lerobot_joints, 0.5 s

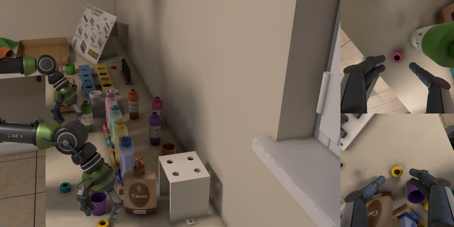R joints 19 -1 89 -13 -50 -160, 484 -381 63, -1 1 -100, -82 57 2, 52, tips 0 -35 146, 12 34 146, -12 34 147. L joints 1 -14 100 26 -56 136, 424 187 63, -2 1 -100, 82 -57 -2, 51, tips 0 35 145, 12 -34 146, -12 -33 146. Torso joints 837. Base. Camera 431 -1274 812, 24 86 -45, 96 -27 0
{"right_j1.pos": 19.4, "right_j2.pos": -1.5, "right_j3.pos": 88.6, "right_j4.pos": -12.6, "right_j5.pos": -49.7, "right_j6.pos": -159.6, "right_grip.pos": 41, "right_thumb_x.pos": 0.0, "right_thumb_y.pos": -34.8, "right_thumb_z.pos": 145.6, "right_index_x.pos": 11.5, "right_index_y.pos": 33.9, "right_index_z.pos": 146.5, "right_middle_x.pos": -11.5, "right_middle_y.pos": 34.0, "right_middle_z.pos": 146.6, "left_j1.pos": 0.6, "left_j2.pos": -13.7, "left_j3.pos": 100.4, "left_j4.pos": 25.6, "left_j5.pos": -56.1, "left_j6.pos": 136.3, "left_grip.pos": 40, "left_thumb_x.pos": 0.0, "left_thumb_y.pos": 34.7, "left_thumb_z.pos": 145.2, "left_index_x.pos": 11.5, "left_index_y.pos": -33.5, "left_index_z.pos": 146.0, "left_middle_x.pos": -11.5, "left_middle_y.pos": -33.4, "left_middle_z.pos": 146.1, "t1.pos": 836.7, "forward.pos": 0.0, "left.pos": 0.0, "turn_left.pos": 0.0}

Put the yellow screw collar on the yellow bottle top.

{"right_j1.pos": 19.2, "right_j2.pos": 0.0, "right_j3.pos": 80.0, "right_j4.pos": -13.9, "right_j5.pos": -42.9, "right_j6.pos": -157.8, "right_grip.pos": 31, "right_thumb_x.pos": 0.0, "right_thumb_y.pos": -26.5, "right_thumb_z.pos": 144.2, "right_index_x.pos": 11.5, "right_index_y.pos": 27.0, "right_index_z.pos": 145.5, "right_middle_x.pos": -11.5, "right_middle_y.pos": 27.1, "right_middle_z.pos": 145.7, "left_j1.pos": 0.6, "left_j2.pos": -13.6, "left_j3.pos": 100.3, "left_j4.pos": 25.6, "left_j5.pos": -56.1, "left_j6.pos": 136.3, "left_grip.pos": 41, "left_thumb_x.pos": 0.0, "left_thumb_y.pos": 34.6, "left_thumb_z.pos": 145.2, "left_index_x.pos": 11.5, "left_index_y.pos": -33.8, "left_index_z.pos": 146.1, "left_middle_x.pos": -11.5, "left_middle_y.pos": -33.7, "left_middle_z.pos": 146.2, "t1.pos": 836.7, "forward.pos": -0.2, "left.pos": -0.1, "turn_left.pos": 0.0}
